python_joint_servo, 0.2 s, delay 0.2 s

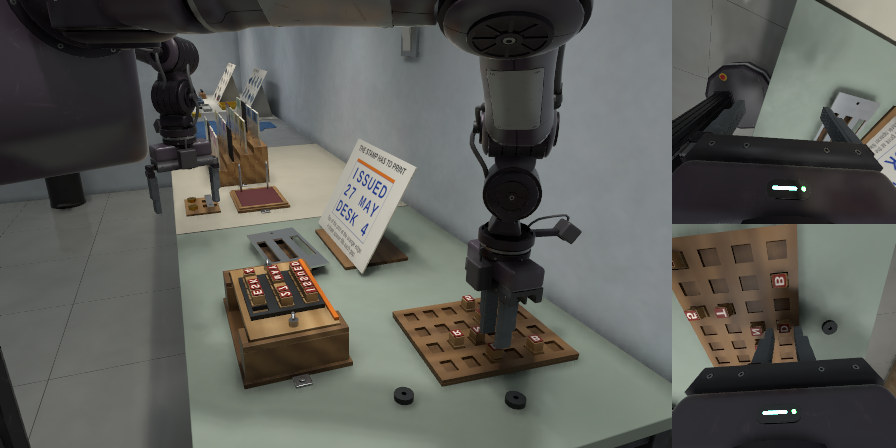R joints 90 59 -120 88 -60 1 147, 469 -372 815, 0 0 -100, -46 -89 0, 28. L joints 93 69 -112 130 -75 -11 52, 330 256 891, 0 0 -100, 99 -13 0, 110. Torso joints 752. Base. Camera -87 -661 1203, 63 69 -36, 74 -67 -1
right.servo_j([1.574, 1.030, -2.098, 1.543, -1.043, 0.011, 2.564])
right.gripper.move(0.028)
left.servo_j([1.631, 1.202, -1.954, 2.276, -1.303, -0.196, 0.914])
left.gripper.move(0.110)
torso.move(0.752)
base.move(0.000, 0.000, 0.000)

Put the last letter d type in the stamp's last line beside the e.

right.servo_j([1.529, 1.011, -2.100, 1.510, -1.002, 0.006, 2.555])
